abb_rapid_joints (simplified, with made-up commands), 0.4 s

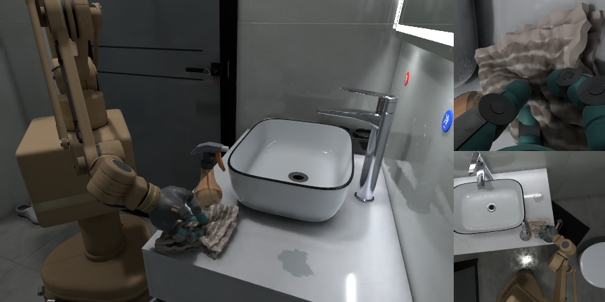R joints 84 60 152 49 80 98, 252 -592 43, 76 -9 -65, -64 7 -76, 25, tips 0 -10 119, 26 15 120, -25 14 120. Torso joints 24. Camera 96 -1112 480, 37 83 -43, 91 -41 0
MoveAbsJ [84.3,60.3,151.8,49.1,80.4,98.0], v10, fine, tool0;
g_MoveTo 24.6;
Set_thumb [0.0,-10.0,119.4];
Set_index [25.6,14.8,120.4];
Set_middle [-24.8,14.3,120.5];
Set_torso [23.8];

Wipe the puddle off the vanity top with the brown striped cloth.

MoveAbsJ [84.2,61.0,152.0,49.2,80.4,98.2], v10, fine, tool0;
g_MoveTo 18.4;
Set_thumb [0.0,-6.6,118.1];
Set_index [22.5,13.7,119.3];
Set_middle [-21.8,12.3,119.4];
